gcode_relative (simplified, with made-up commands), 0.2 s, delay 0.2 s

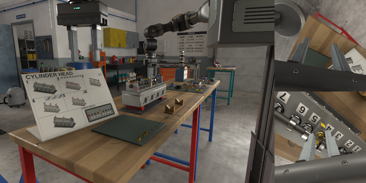R 449 -497 189, 0 1 -100, -58 82 0, 22. L 447 280 335, 0 1 -100, 100 5 0, 48. Base. Camera 196 679 343, 27 -94 -21, -96 -28 0

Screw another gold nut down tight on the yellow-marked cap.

T1 G91 G1 X-0.1 Y-0.3 Z0.2 A-0.5 B0.0 C24.6 S22.3
